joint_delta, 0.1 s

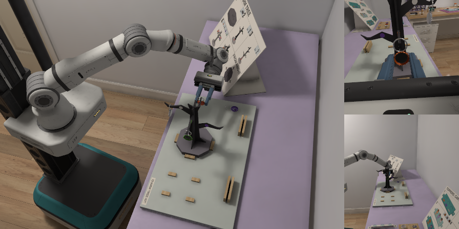R joints -44 66 59 -59 113 -46, 592 276 920, 13 -98 -16, -99 -13 1, 29. Torso joints 442. Base. Camera 947 -516 1915, -33 53 -78, 88 47 -6

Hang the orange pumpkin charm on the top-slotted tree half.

R507499515501486511490 B500500500
